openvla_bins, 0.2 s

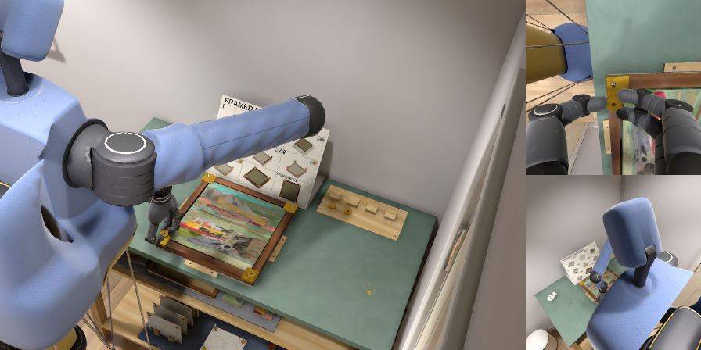R -320 197 1931, -5 72 69, 51 -58 64, 14, tips 0 -21 159, 15 15 160, -15 15 160. Base. Camera 1571, 5 -72 -70

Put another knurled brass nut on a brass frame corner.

119 127 134 128 128 128 0 128 128 128 128 129 129 128 127 127 128 128 128
